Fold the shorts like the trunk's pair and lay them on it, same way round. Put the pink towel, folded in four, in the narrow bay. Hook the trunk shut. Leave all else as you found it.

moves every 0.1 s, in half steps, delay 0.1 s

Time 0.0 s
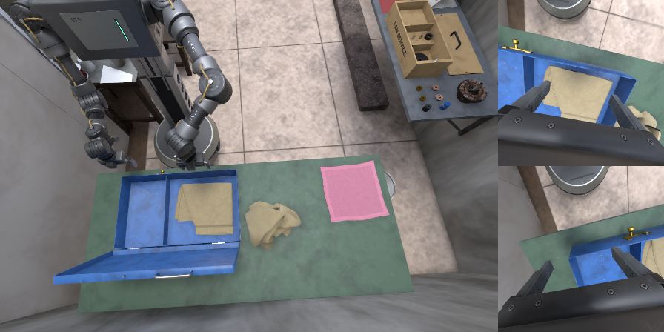C571 R338791353500600500600500504110e307755422 L431780346500600500600500504110e467687388

hold
L515480501498500499500
L541448503496500500500
L561422505496500500500e555440529
L569416506496500500500e555428533
L566416507496500500500e551422531
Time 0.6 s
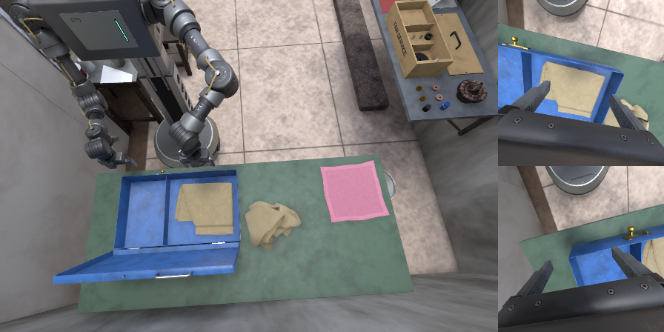C571 R338791353500600500600500504110e307755422 L440769346500600497600500504110e473681392

L564418506494500499500e549424537
L563416505494500499500e542424540
L565416505496500500500e540432544
L566416507496500500500e532436542
L567416506496500500500e532438546
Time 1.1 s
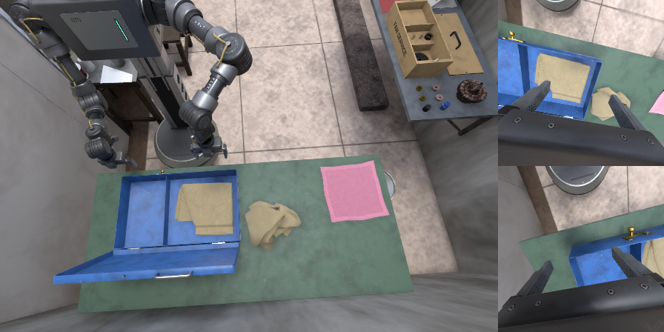C571 R338791353500600500600500504110e307755422 L456749348500600492600500504110e485662401

L565416505496500500500e527446543
L565418505496500500500e523446543
L564418506494500499500e520446544
L564416506494500499500
L564416506494500499500
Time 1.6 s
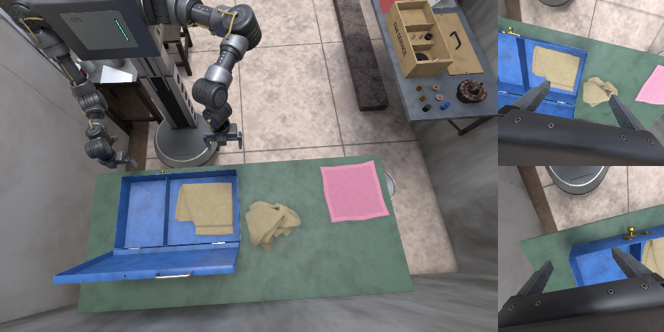C571 R338791353500600500600500504110e307755422 L473728349500599487600500504110e492648413

L565416505e510462537
L565418505496500498500e503454533
L565418505495500497500e500454531
L565416505494500499500e500460527
L564418506496498500500e494464520
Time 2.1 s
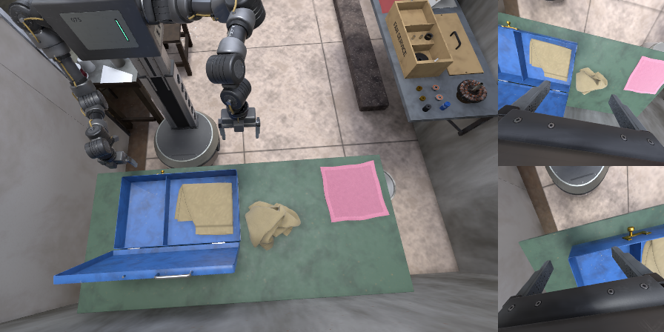C571 R338791353500600500600500504110e307755422 L489707350501598482600500504110e495638422

L548436503496498500500e491468513
L524468501
hold
hold
hold
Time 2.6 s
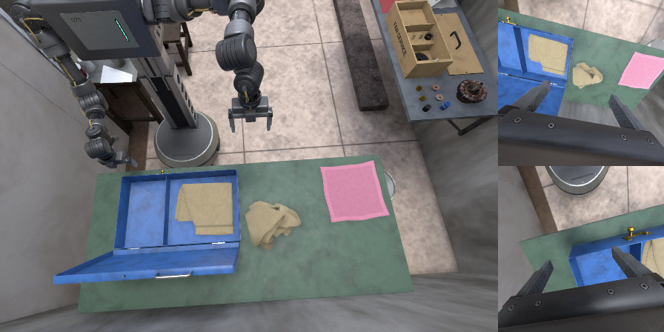C571 R338791353500600500600500504110e307755422 L497696351500598480600501504110e494632425

hold
L494502503
L462510512503500499500
L426518520505500498500e501494507
L405524527507500499500e495486504
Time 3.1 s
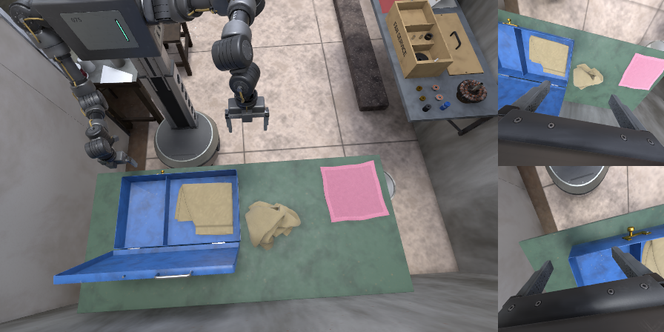C571 R338791353500600500600500504110e307755422 L493698352501598481600500505110e494632426

L398524531508500502500e494488499
L398524531508500502500e491494491
L401524530508502502500e487496482
L402526528508502502500e482496477
L401526530508500502500e478494473
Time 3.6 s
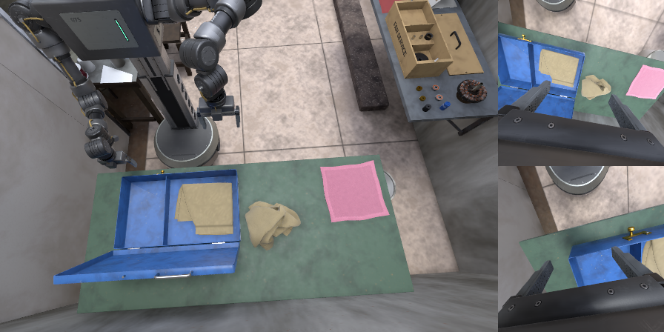C571 R338791353500600500600500504110e307755422 L468704360501599487600500504110e492630425

L399524529508500502500
L399522529506500501500
L399524529506500501500
L401526530508500502500
L401526530508500502500e452492453
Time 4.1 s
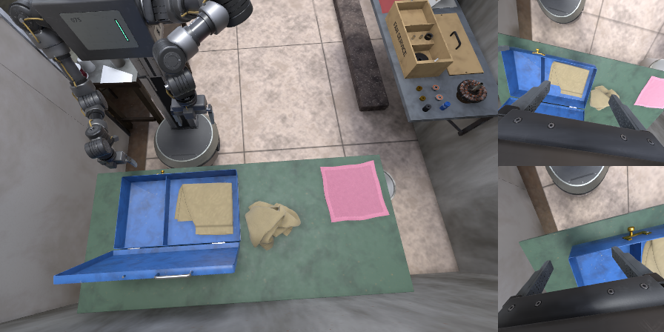C571 R338791353500600500600500504110e307755422 L444710367501600493600500504110e485628416

L407524528508500502500e448490453
L424518521506500501500
L443514518
L455510513504502502500e490544463
L468508510e504580457
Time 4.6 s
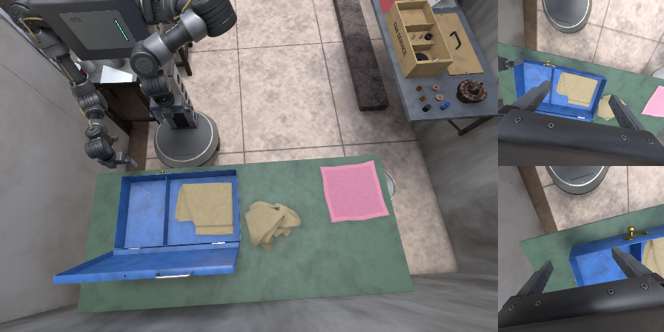C571 R338791353500600500600500504110e307755422 L423715373501600498600499504110e474629404

L484506505e509576466
Le504540484
hold
hold
L496498503
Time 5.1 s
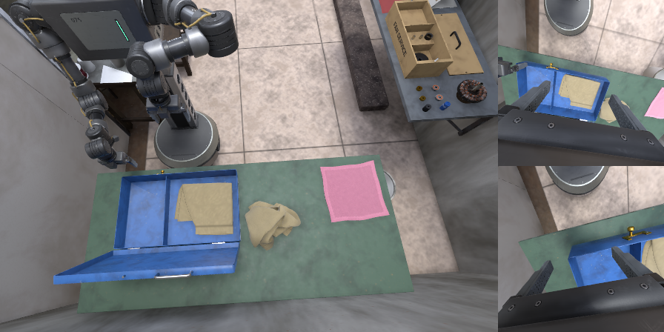C571 R338791353500600500600500504110e307755422 L421716373500600499600500504110e475639399

hold
hold
B501500504
B502500510
B503500518
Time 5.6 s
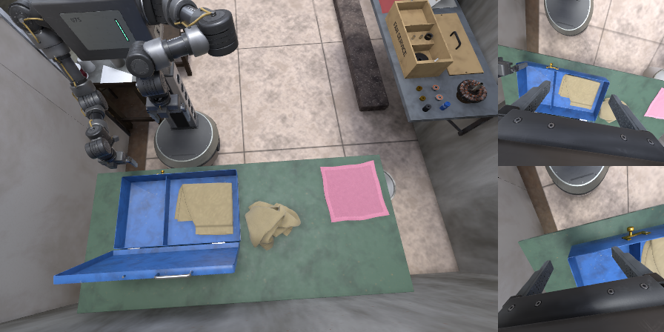C571 R339791353500600500600500505110e307755422 L422716374500600499600500504110e476639400

B504500525
L504500500500498500500 B505500531
B507500537
R503500499 B508500543
R503500499 B509500549
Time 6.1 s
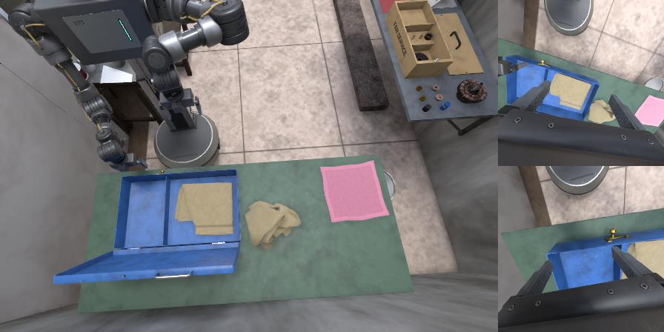C571 R354791349500600500599500516110e314755415 L434716379500600499599500516110e484639410

B509501555
L501500503 B510501560
B511501563
B513501568
R502500501 L502500501 B513501572
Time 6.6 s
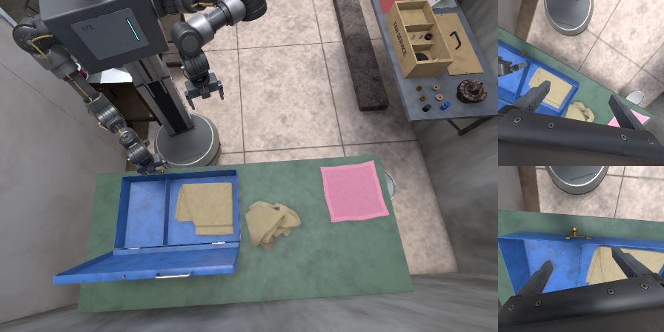C571 R389791347500600500592500540110e335755400 L459716396500600499591500540110e500639440

B514501575
B514501577
B514501580
B514501583
B515501584
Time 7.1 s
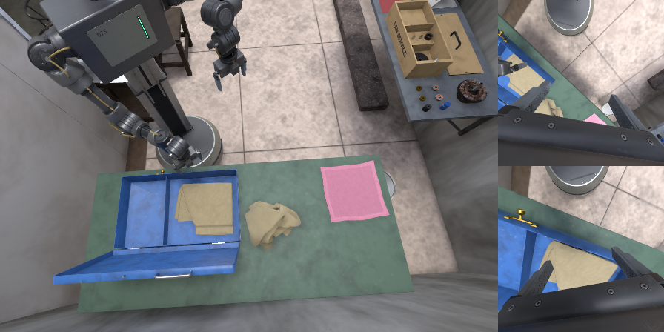C571 R425791354500600500578500563110e356755392 L480716420500600499577500563110e507639470

B515501584
B515501583
B515501585
B515501582
B514501581
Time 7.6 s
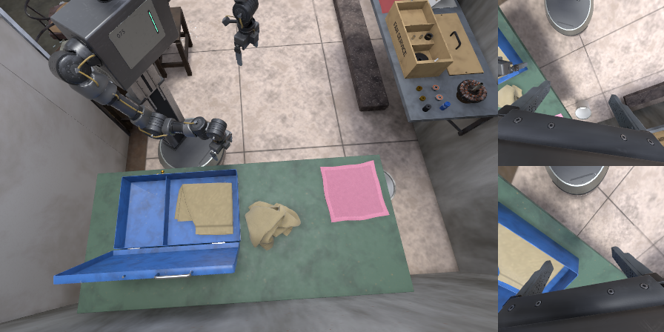C571 R464791375500600500554500584110e387755389 L495716455500600499553500585110e506639511

B514501577
B513501575
B513501573
B512501568
B512501564
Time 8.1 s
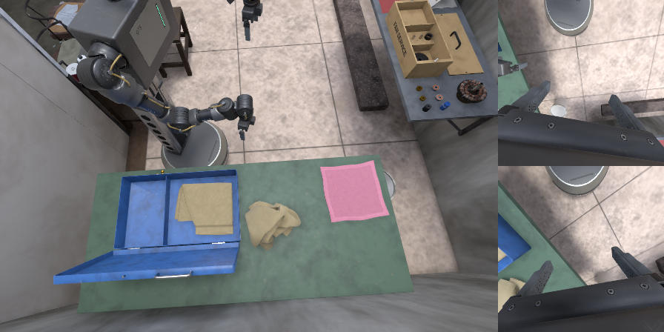C571 R492791405500600500528500596110e415755395 L499716490501600500527500596110e492639547

B511501559
B510501554
R499500497 L499498497 B509501549
B507501543
L499500497 B506501537
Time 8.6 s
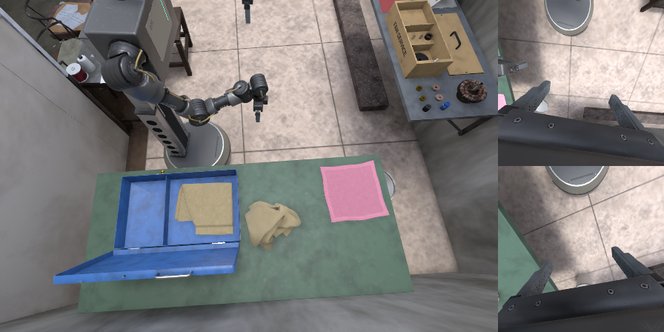C571 R507791430500600500507500600110e434755405 L495716515501600500506500600110e476639570

B505501531
B505501525
R499500497 B503501518
R500500496 L502500496 B502501511
L500498496 B502501504
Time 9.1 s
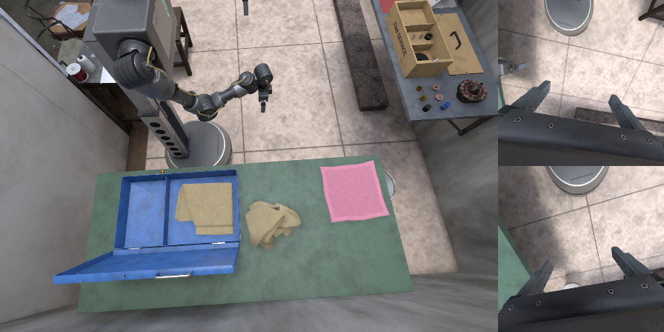C571 R512791442500600500497500600110e442755411 L492716526501600500496500600110e466639580

B509501501
B522501500
B537500497
B548500494
B554500495
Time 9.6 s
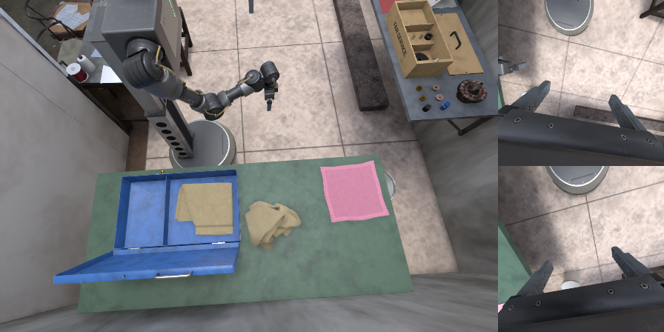C571 R522790444501600500496500600110e452755413 L501715527502600500495500600110e474639581

B555500497
R498498499 B549500496
B540500497
B525500497
hold
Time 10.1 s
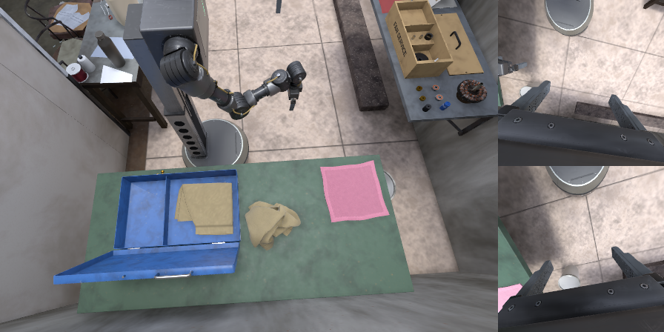C571 R550791445499600500496500600110e479755414 L530716528500600500496500600110e501639582

hold
hold
hold
L504502502
hold
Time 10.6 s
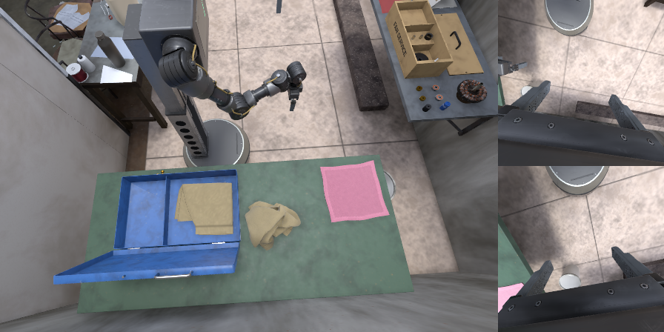C571 R549790444500600500497500600110e481755413 L529716527501600500496500600110e505639581

hold
hold
hold
B501500500
B505500500
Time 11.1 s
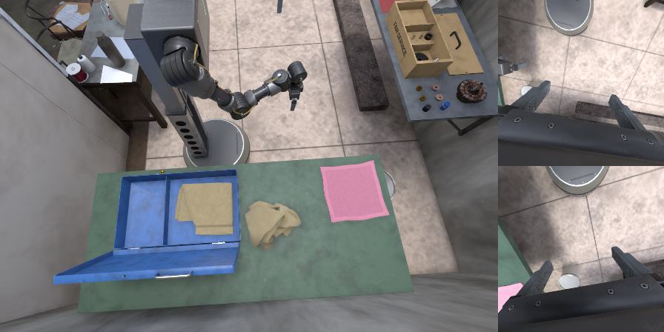C571 R550791444500600500497500600110e481755413 L530716527501600500496500600110e504639582

B513500500
B522500499
B530500498
B537500497
B545500497
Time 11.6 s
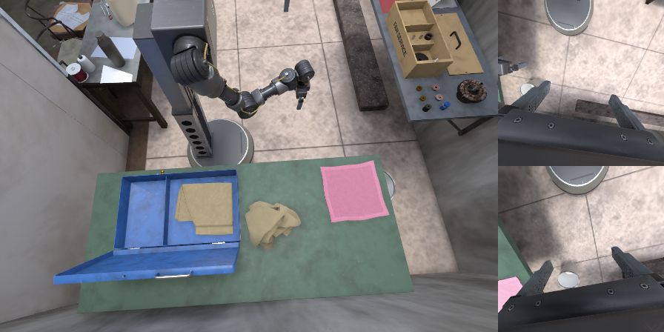C571 R563791445500600500496500600110e494755414 L542716529501600500495500600110e517639583

B551499497
B556499498
B561500500
B565500501
B568500500
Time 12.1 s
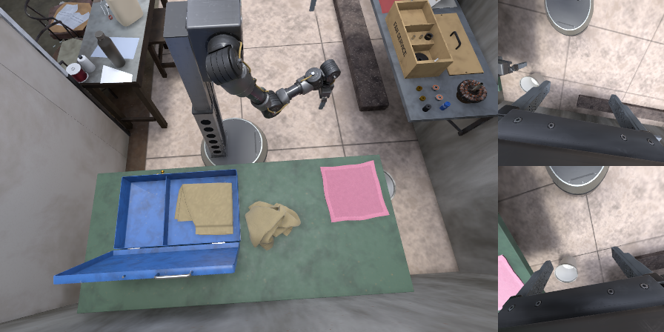C571 R591791446500600500497500600110e518755415 L571716529501600500496500600110e542639583

B568500500
B568500500
B568500499
B566500500
B563500500
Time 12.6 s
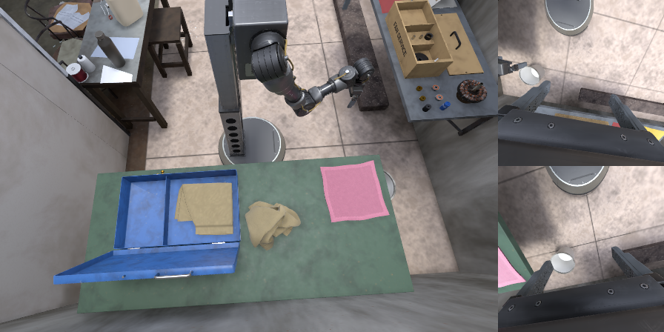C571 R628791447500600500497500600110e556755416 L608716530501600500496500600110e579639585

B559500500
B553500500
B547500500
B541500500
B535500500
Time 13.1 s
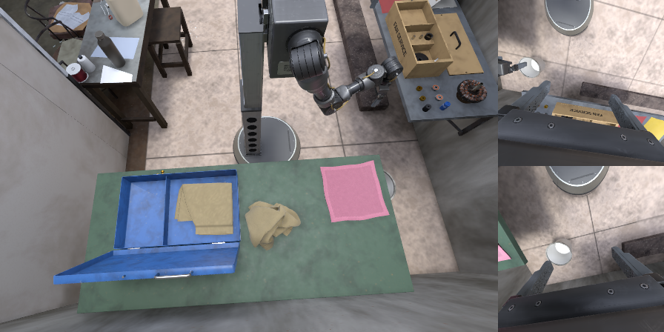C571 R658791448500600500497500600110e587755417 L639716532500600500496500600110e610639586

B526500500
B517500500
B508500500
B503500499
B502500495
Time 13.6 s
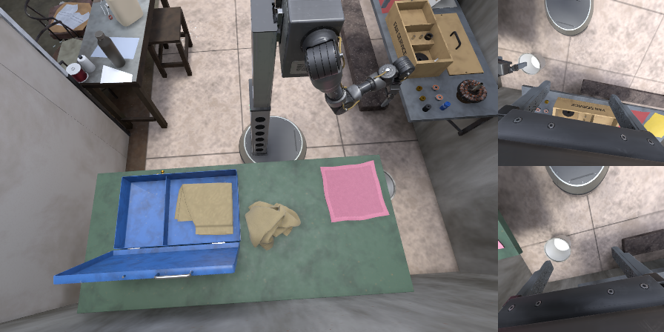C571 R669791448500600500497500600110e599755418 L649716532500600500496500600110e623639586

B503500488
B504499480
L508500497 B506499473
B508499466
R500500496 B510499460
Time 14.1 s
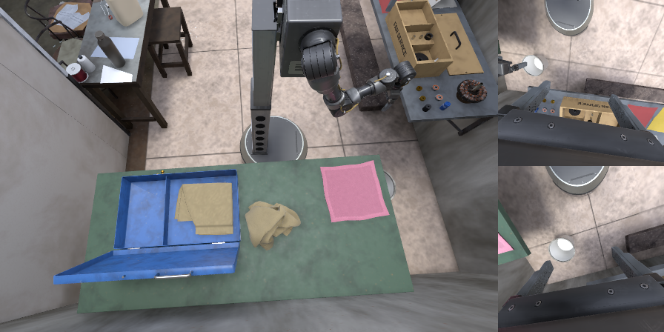C571 R669791437500600500506500600110e598755412 L657716522501600500505500600110e636639578

L499500497 B511499455
B512499450
B513499443
R501500498 B514499439
B515499435
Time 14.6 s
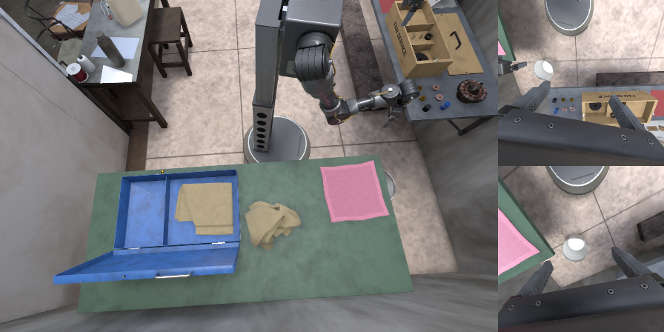C571 R668791414500600500523500597110e594755403 L671716500501600500522500597110e658639561

B517498430
B517498428
L497500496 B518498424
B518498423
R498500499 B519498421
